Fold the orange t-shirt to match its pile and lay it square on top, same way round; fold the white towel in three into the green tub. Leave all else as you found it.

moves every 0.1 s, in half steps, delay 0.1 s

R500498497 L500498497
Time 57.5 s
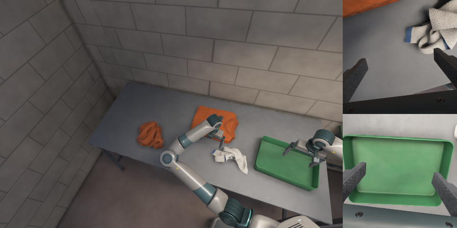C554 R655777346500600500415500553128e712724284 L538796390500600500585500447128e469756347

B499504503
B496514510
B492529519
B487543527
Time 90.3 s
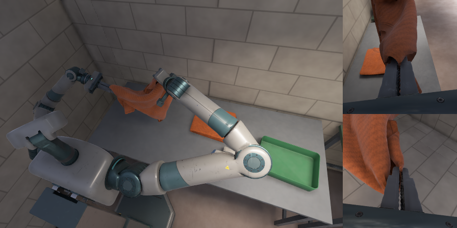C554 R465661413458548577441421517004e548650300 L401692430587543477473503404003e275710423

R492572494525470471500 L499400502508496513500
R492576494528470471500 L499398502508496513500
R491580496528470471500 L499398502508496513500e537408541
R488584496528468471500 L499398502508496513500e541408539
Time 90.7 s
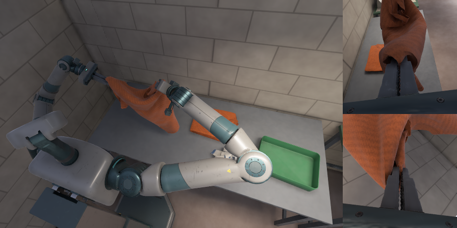C554 R464674413452544576427432493004e550657297 L400676431584551481474506404003e280698430

R485586497526468470500 L497398500508496513500
R482590497525470471500 L497396500508496513500
R478592499525470471500e506536512 L496396502507496515500
R474596499527470472500e503528517 L496396502507496515500
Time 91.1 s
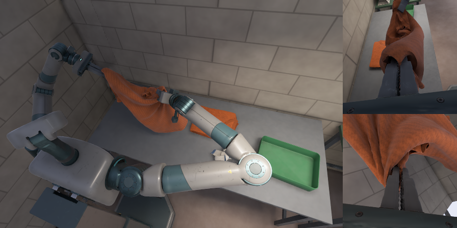C554 R462686413447542574421444475004e551664297 L400662431580557484475507403003e287684435

R473592500526470474500e504528522 L496400499508496513500
R470586501523474474500e504526529 L497410498506496512500
R474570502519478479500e501520530 L497426498506496509500
R477556501514484483500 L496442499505498506500
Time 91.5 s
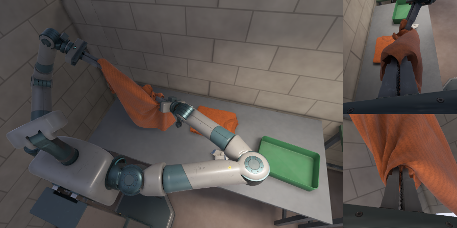C554 R458700414441540571420460456004e551668300 L400647432576564488477509403003e293670437

R483536500510488490500 L496462499
R488520499505494493500 L496476499
L497488498
hold
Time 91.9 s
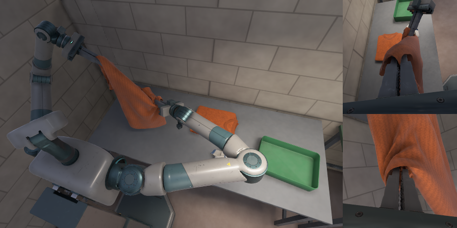C554 R457704414440540570420464452004e551669302 L400644432575565488477510403003e295666437

hold
hold
hold
hold
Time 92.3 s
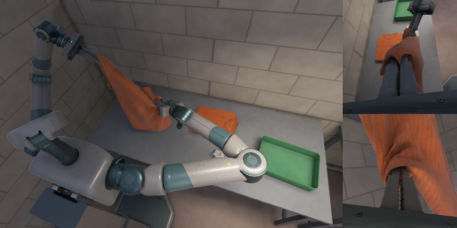C554 R457704414440540570420464452004e551669302 L400644432575565489477510403003e295666437

hold
hold
hold
hold
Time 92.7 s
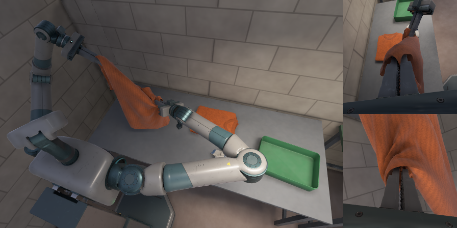C554 R457704414440540570420464452004e551669302 L400644432575565489477510403003e295666437

hold
hold
hold
hold
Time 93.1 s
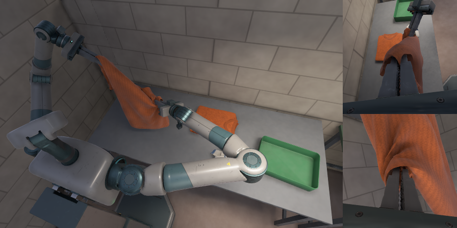C554 R457704414440540570420464452004e551669302 L400644432575565489477510403003e295666437

hold
hold
hold
hold
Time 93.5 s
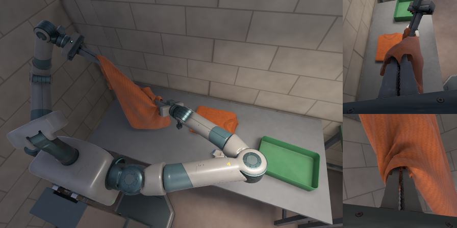C554 R457704414440540570420464452004e551669302 L400644432575565489477510403003e295666437

hold
hold
hold
hold
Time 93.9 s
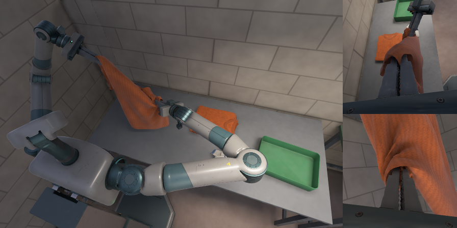C554 R457704414440540570420464452004e551669302 L400644432575565489477510403003e295666437

hold
hold
hold
hold
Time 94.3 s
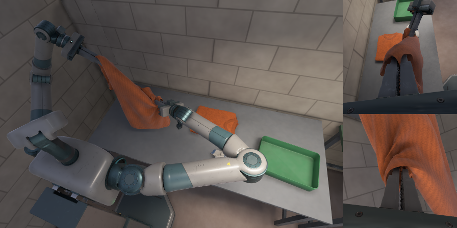C554 R457704414440540570420464452004e551669302 L400644432575565489477510403003e295666437

hold
hold
hold
hold
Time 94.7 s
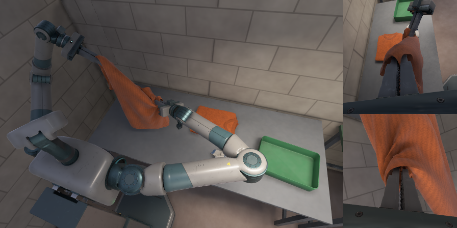C554 R457704414440540570420464452004e551669302 L400644432575565489477510403003e295666437

hold
hold
hold
hold
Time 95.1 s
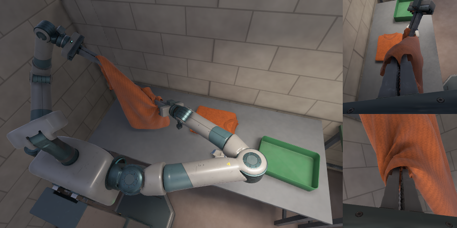C554 R457704414440540570420464452004e551669302 L400644432575565489477510403003e295666437

hold
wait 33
R498498496501500498526
hold
hold
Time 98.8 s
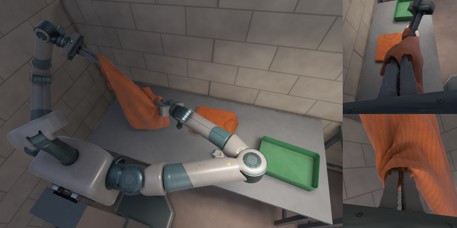C554 R457704414440540570420464452030e551669302 L400644432576565489477510403003e295666437

hold
R498498499500500500500
hold
hold
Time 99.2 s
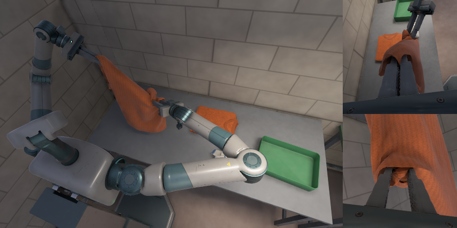C554 R457704414440540570420465452030e551669302 L400644432576565489477510403003e295666437

hold
hold
hold
hold
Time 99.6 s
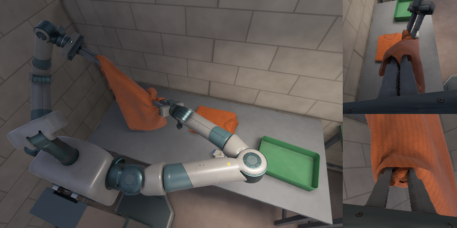C554 R457704414440540570420464452030e551669302 L400644432576565489477510403003e295666437

R494498498
hold
hold
hold
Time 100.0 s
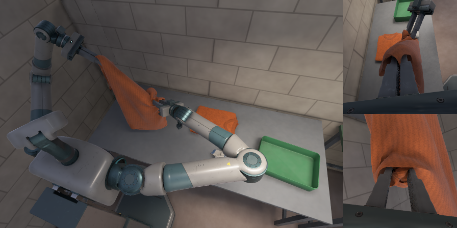C554 R456704414440540570420464452030e551669303 L400644432576565489477510403003e295666437

hold
R511500488500500500510
R523502477500500500523
R532504471497500505500
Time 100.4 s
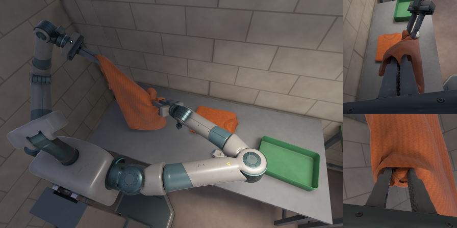C554 R458704414440540569420464452053e552669301 L400644432576564489477510403003e295666437

R530506467491500509507
R520508472483500517500
R508510479476498524508
R497512483468500531500
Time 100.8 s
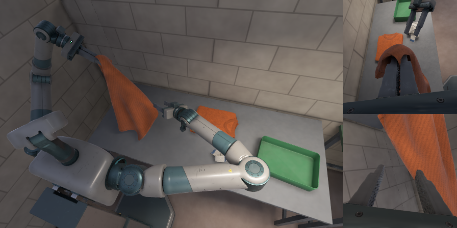C554 R462705410438540568422458454068e552671294 L400644432576565489477510403003e295666437

R492514487466500535507
R492514487466500535500
R492514487466500535508
R492512487466500535500e502534511
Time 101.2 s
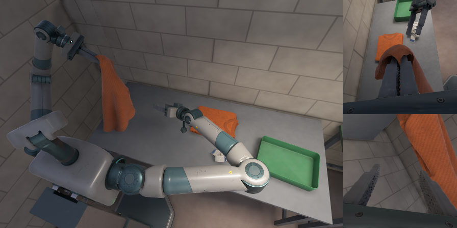C554 R461708408430540560432435465083e552674295 L400644432576565489477510403003e295666437

R492512487465500536507e504540512
R494514488465498536500e501546513 Le502502501
R494514491465498536508e501544513
R494516491466500535500e499540516
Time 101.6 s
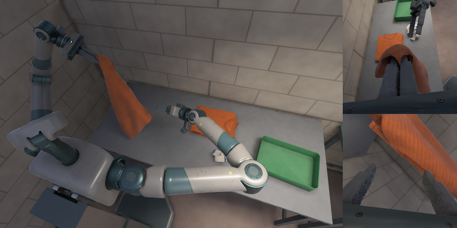C554 R461710406424537553444420476098e552680296 L400644432576565489477510403003e295666438

R494516491466500535507e499540512
R494516491466500535500
R494516491466500535508
R495518494466500535500
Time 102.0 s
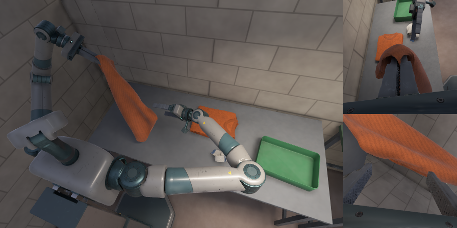C554 R460713405417531546463407494113e552685297 L400644432576565489477510403003e295666437

R495520494466500535507e497540515
R495520494466500535500e495548514
R495520494466500535506e494554513
R496520495468500531500e493554510
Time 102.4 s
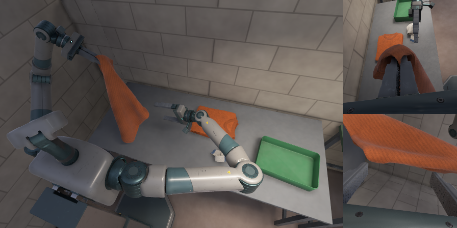C554 R459716405412524541478403509126e551691299 L400644432576565489477510403003e295666437

R496518495472500529500e492550511
R496514495477500523500e494542505
R497510498483500517500e495530507
Re497522505
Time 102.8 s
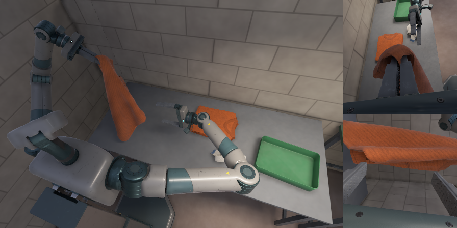C554 R459719404409516538493403525126e550697299 L400644432576565489477510403003e295666437

hold
hold
hold
R498498496500500500500
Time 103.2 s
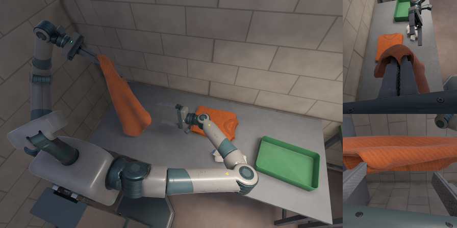C554 R459720404409515538495404527126e550699299 L400644432576565489477510403003e295666437

hold
hold
R497498498
hold
